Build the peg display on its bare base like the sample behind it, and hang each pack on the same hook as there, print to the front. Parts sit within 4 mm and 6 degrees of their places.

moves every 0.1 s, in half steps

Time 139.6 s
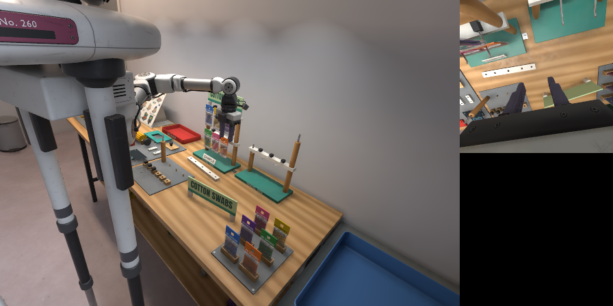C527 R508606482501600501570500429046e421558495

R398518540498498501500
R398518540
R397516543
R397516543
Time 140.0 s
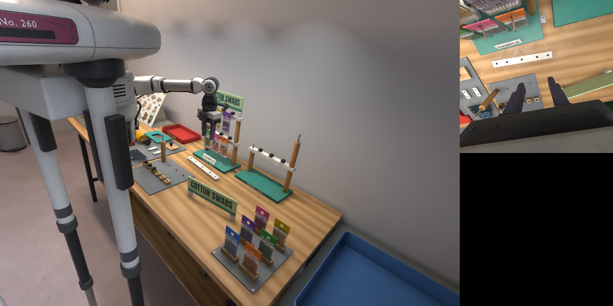C527 R487610490501600500571500429046e399562491

R399516541
R398518540
R398518540
R399518541
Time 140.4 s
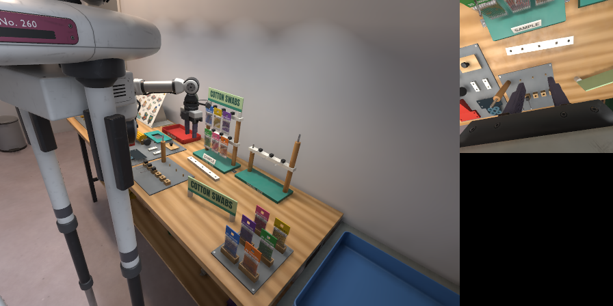C527 R466614499500600500570500429046e379566483

R399516541
R399518541
R399516541
R402516539500498500500
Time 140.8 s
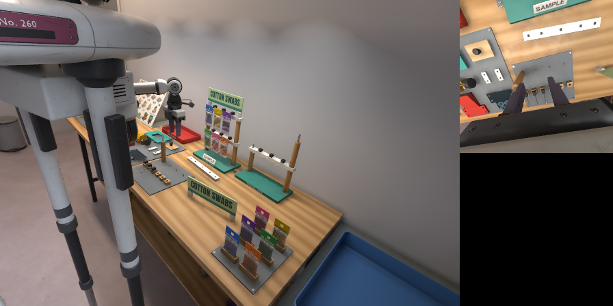C527 R445617507500600500571500429046e364570472

R407516535
R424514531
R443510524
R469506512
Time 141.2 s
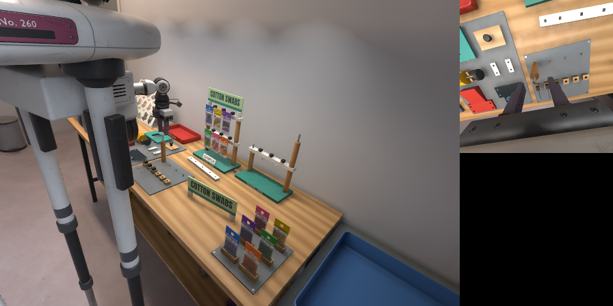C527 R431620513500600500571500430046e356572463

hold
hold
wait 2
R503514500
R503532500
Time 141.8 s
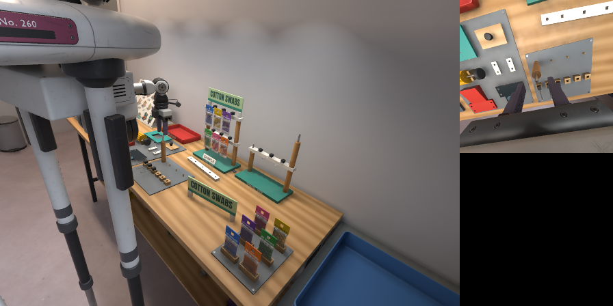C527 R430620513500600500571500430046e355573463

R503550500
R501560502e503536500
R500562500e502536499
R500560500e500532497
